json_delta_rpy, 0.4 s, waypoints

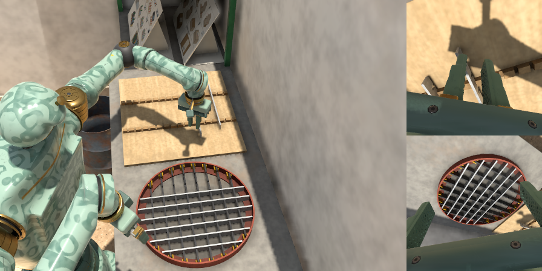R 370 -129 311, 10 26 -96, -89 45 3, 110. L 430 446 90, 1 0 -100, -97 22 -1, 20. Base. Camera 613 -595 1176, -9 67 -74, 98 17 3

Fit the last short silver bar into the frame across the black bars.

{"left": {"position": {"x": -20.8, "y": 118.8, "z": -0.1}, "rotation": {"roll": 0.4, "pitch": 0.3, "yaw": 25.9}}, "base": {"forward": -0.1, "left": 0.0, "turn_left": 0.0}}
